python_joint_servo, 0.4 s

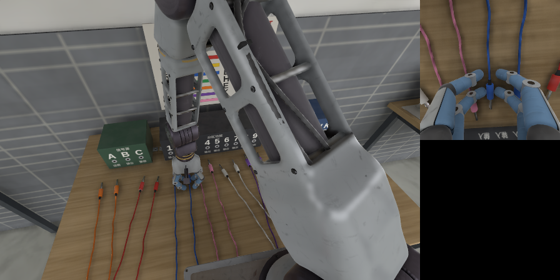R joints -25 44 124 6 15 -69, 630 190 14, -5 0 -100, 3 100 0, 21, tips 18 -19 146, 18 18 146, -18 15 145, -18 -15 145. Torso joints 486. Base. Head -10 47. Camera 250 176 637, 68 -12 -73, -17 -99 0
arm.servo_j([-0.440, 0.768, 2.157, 0.100, 0.263, -1.198])
arm.gripper.move(0.021)
arm.move_thumb(0.018, -0.019, 0.146)
arm.move_index(0.018, 0.018, 0.146)
arm.move_middle(-0.018, 0.015, 0.145)
arm.move_ring(-0.018, -0.015, 0.145)
torso.move(0.486)
base.move(0.000, 0.000, 0.000)
head.move(-0.171, 0.816)

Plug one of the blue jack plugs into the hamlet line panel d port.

arm.servo_j([-0.440, 0.777, 2.153, 0.109, 0.264, -1.207])
arm.gripper.move(0.012)
arm.move_thumb(0.018, -0.014, 0.146)
arm.move_index(0.018, 0.014, 0.146)
arm.move_middle(-0.018, 0.014, 0.147)
arm.move_ring(-0.018, -0.014, 0.147)
